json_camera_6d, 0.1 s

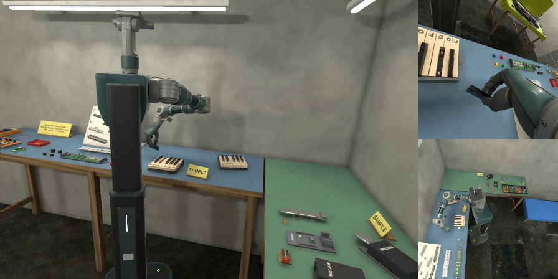R -368 33 1589, 2 93 37, -72 27 -64, 6, tips 14 35 124, 24 56 126, 6 57 125, -10 43 56, -22 41 51. Base. Camera 590, 5 -96 -28
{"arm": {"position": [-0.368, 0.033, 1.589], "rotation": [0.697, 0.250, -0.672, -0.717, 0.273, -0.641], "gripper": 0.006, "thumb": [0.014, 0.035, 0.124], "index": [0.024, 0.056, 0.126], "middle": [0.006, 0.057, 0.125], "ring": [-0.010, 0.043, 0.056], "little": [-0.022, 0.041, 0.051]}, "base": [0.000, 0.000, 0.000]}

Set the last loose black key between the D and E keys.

{"arm": {"position": [-0.354, 0.040, 1.569], "rotation": [0.900, 0.172, -0.401, -0.436, 0.364, -0.823], "gripper": 0.000, "thumb": [0.016, 0.049, 0.120], "index": [0.022, 0.048, 0.123], "middle": [0.006, 0.052, 0.123], "ring": [-0.010, 0.043, 0.056], "little": [-0.021, 0.041, 0.051]}, "base": [0.000, 0.000, 0.000]}
